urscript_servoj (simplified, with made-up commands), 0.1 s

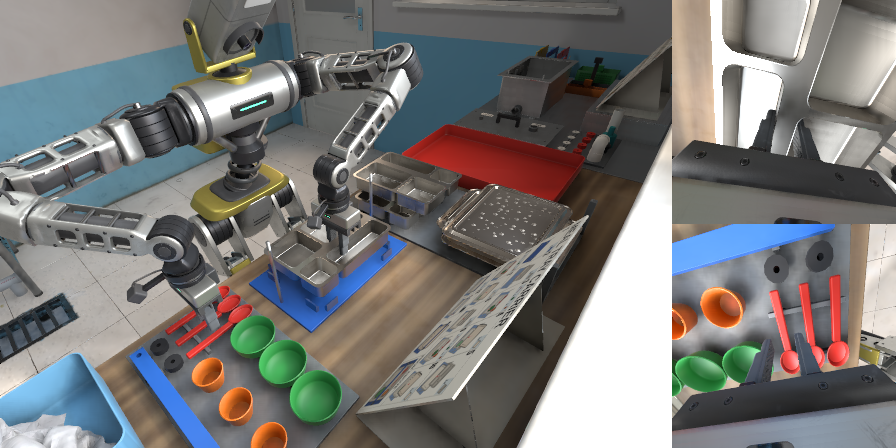R joints 100 82 -119 128 -101 74 -46, 313 -329 878, 0 0 -100, -100 -3 0, 30. L joints 102 9 -120 105 -85 60 3, 357 1 869, 0 0 -100, -100 -3 0, 24. Torso joints 414. Base. Camera 842 -453 1448, -58 54 -61, 72 69 -7
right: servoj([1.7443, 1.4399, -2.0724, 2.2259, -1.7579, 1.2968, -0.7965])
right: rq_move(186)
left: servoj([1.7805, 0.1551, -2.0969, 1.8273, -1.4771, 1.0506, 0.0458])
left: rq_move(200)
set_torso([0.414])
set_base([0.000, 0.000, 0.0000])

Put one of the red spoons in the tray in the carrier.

right: servoj([1.6944, 1.4048, -2.0928, 2.1962, -1.7872, 1.2372, -0.7728])
left: servoj([1.7506, 0.1516, -2.1131, 1.8118, -1.4998, 1.0292, 0.0442])
left: rq_move(223)
set_base([0.000, 0.000, -0.0003])
